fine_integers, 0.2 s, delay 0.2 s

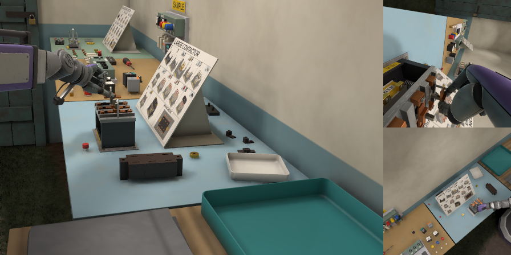R 244 667 132, 75 41 -53, -47 88 1, 0, tips 16 37 121, 16 63 122, 7 33 70, -8 29 64, -17 31 56. Base. Camera 565 -552 479, -5 94 -34, 100 8 5
24442,66735,13243,-5172,20750,3020,0,1610,3724,12131,1556,6325,12237,687,3267,6985,-769,2881,6439,-1661,3116,5605,0,0,0

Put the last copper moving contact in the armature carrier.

24479,66725,12311,-5178,20747,3015,0,1843,5034,11622,1779,5156,11973,683,3231,7016,-793,2915,6343,-1621,3117,5678,-19,-9,0
